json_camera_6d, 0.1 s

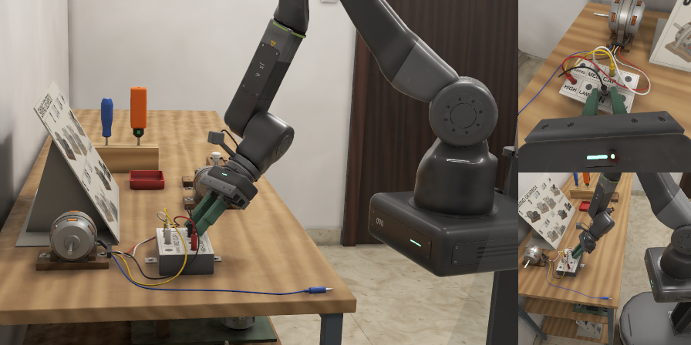R -117 99 1403, -62 75 -24, -56 -21 80, 22. Camera 484, 4 -97 -23
{"arm": {"position": [-0.117, 0.099, 1.403], "rotation": [-0.551, -0.628, -0.549, -0.561, -0.208, 0.801], "gripper": 0.022}}

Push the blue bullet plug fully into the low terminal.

{"arm": {"position": [-0.111, 0.094, 1.403], "rotation": [-0.573, -0.614, -0.543, -0.561, -0.189, 0.806], "gripper": 0.030}}
